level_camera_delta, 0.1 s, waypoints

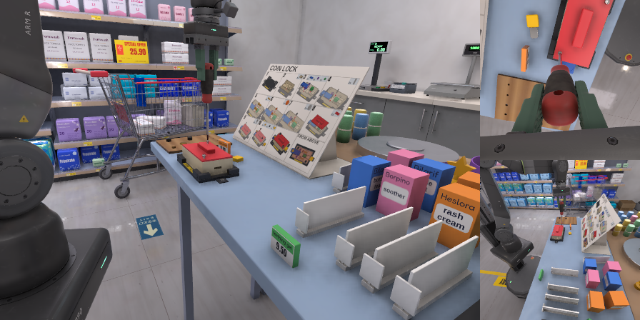R -84 34 750, 0 100 -1, -65 0 -76, 31. Base. Camera 266, 1 33 94, 100 -3 0

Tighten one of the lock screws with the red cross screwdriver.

R500502500500431499469 B500500500
